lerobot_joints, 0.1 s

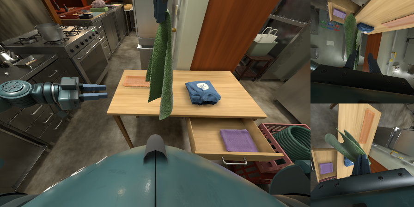R joints 129 16 -83 94 94 -98 143, 446 -10 1299, 57 0 -82, 75 42 52, 3. L joints 67 90 -78 126 151 -29 -79, 402 199 1079, 40 -86 -31, 91 40 7, 34. Torso joints 421. Base. Head 0 49. Camera 107 0 1346, 66 0 -75, 0 -100 0
{"right_j1.pos": 128.8, "right_j2.pos": 16.1, "right_j3.pos": -82.9, "right_j4.pos": 93.5, "right_j5.pos": 94.3, "right_j6.pos": -98.2, "right_j7.pos": 143.0, "right_grip.pos": 3, "left_j1.pos": 66.8, "left_j2.pos": 90.2, "left_j3.pos": -77.7, "left_j4.pos": 126.4, "left_j5.pos": 151.3, "left_j6.pos": -28.9, "left_j7.pos": -78.9, "left_grip.pos": 31, "t1.pos": 420.9, "forward.pos": 0.0, "left.pos": 0.0, "turn_left.pos": 0.0, "pan.pos": 0.1, "tilt.pos": 48.8}

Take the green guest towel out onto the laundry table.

{"right_j1.pos": 128.8, "right_j2.pos": 16.1, "right_j3.pos": -82.9, "right_j4.pos": 93.6, "right_j5.pos": 94.3, "right_j6.pos": -98.1, "right_j7.pos": 143.2, "right_grip.pos": 2, "left_j1.pos": 67.2, "left_j2.pos": 86.9, "left_j3.pos": -77.0, "left_j4.pos": 129.2, "left_j5.pos": 146.0, "left_j6.pos": -22.7, "left_j7.pos": -70.1, "left_grip.pos": 29, "t1.pos": 420.9, "forward.pos": 0.0, "left.pos": -0.1, "turn_left.pos": 0.0, "pan.pos": 0.1, "tilt.pos": 48.8}
